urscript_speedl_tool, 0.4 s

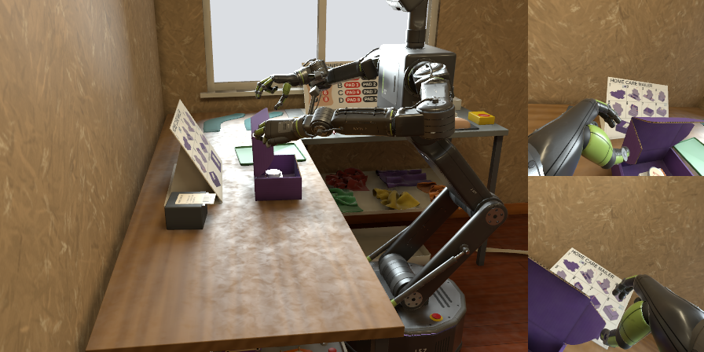R 7 412 1855, -55 82 -19, -81 -57 -10, 62, tips 15 8 124, 24 85 126, 6 86 125, -10 41 66, -22 39 59. L 13 449 1523, -22 59 78, 97 19 14, 43, tips 15 -18 125, 24 -75 126, 7 -76 125, -10 -40 66, -22 -39 60. Base. Camera 1447, -1 36 93, 100 2 0

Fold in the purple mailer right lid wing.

speedl(in_tool([-0.133, 0.019, 0.080, 0.30, 0.80, 0.62]), a=5) # right
rq_move(88) # right
set_thumb([0.000, 0.000, 0.000]) # right
set_index([0.000, 0.000, 0.000]) # right
set_middle([0.000, 0.000, 0.000]) # right
set_ring([0.000, 0.000, 0.000]) # right
set_little([0.000, 0.000, 0.000]) # right
speedl(in_tool([0.075, 0.019, -0.002, 0.02, -0.69, 0.70]), a=5) # left
rq_move(142) # left
set_thumb([0.000, 0.000, 0.000]) # left
set_index([0.000, 0.000, 0.000]) # left
set_middle([0.000, 0.000, 0.000]) # left
set_ring([0.000, 0.000, 0.000]) # left
set_little([0.000, 0.000, 0.000]) # left
set_base([0.000, 0.000, 0.000])
